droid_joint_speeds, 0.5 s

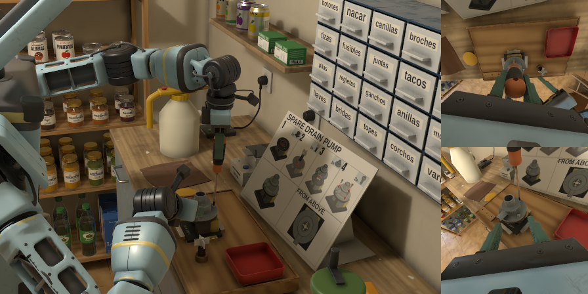R joints 40 43 -46 129 -138 55 16, 426 -76 156, 55 65 -53, 76 -65 0, 55. L joints 107 2 -89 57 -82 97 -141, 526 -4 268, 0 1 -100, -30 -95 0, 33. Torso joints 517. Base. Camera 79 -1225 877, 32 85 -42, 94 -33 3

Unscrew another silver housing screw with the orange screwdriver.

[0.00, 0.00, 0.00, 0.00, 0.00, 0.00, 0.00, 0.50, 0.00, 0.01, -0.01, 0.02, 0.01, -0.02, 0.43, 1.00, 0.000, 0.000, 0.000, 0.000]
